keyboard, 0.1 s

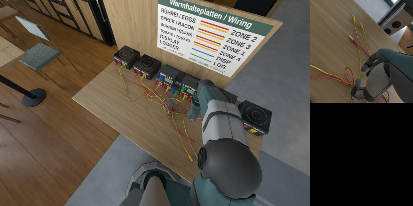R 240 657 283, 28 89 37, -45 46 -76, 13, tips 17 27 106, 17 67 107, 6 44 74. Base. Head 108 62. Camera 1579, 0 88 47, 100 0 0

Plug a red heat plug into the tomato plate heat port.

> x1 B 12 0 1.0
